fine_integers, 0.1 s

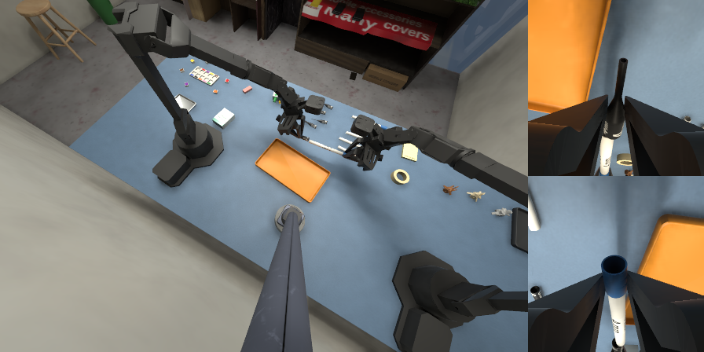R 289 -49 99, -4 48 -88, -99 -12 -2, 13. L 273 121 95, 4 -53 -85, 99 14 -4, 11. Camera -113 30 642, 30 20 -93, 54 -84 0
28856,-4898,9884,-20659,18165,5135,1314,27276,12099,9527,17605,20464,-5470,1055

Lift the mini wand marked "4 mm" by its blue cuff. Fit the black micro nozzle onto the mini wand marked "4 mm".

28870,-4900,9867,-20650,18180,5124,909,27171,11985,9550,17644,20404,-5486,637
